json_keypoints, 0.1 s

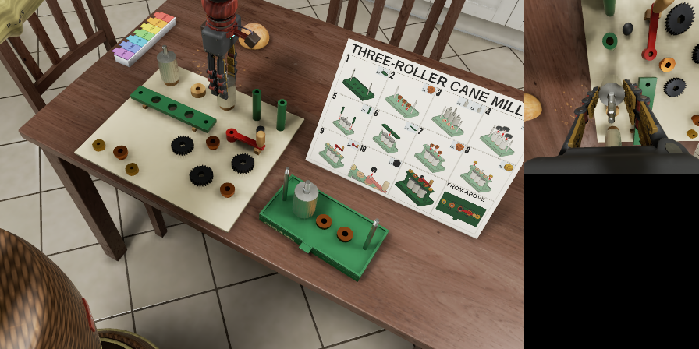R 657 424 90, 0 1 -100, -81 -58 -1, 49. Camera 356 -373 898, 26 51 -82, 90 -44 1
{"arm": {"points": [656.3, 423.0, 209.6, 684.5, 443.7, 89.8, 628.7, 403.7, 89.4]}}

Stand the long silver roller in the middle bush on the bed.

{"arm": {"points": [656.6, 423.5, 215.0, 681.7, 441.9, 95.1, 632.3, 406.4, 94.8]}}
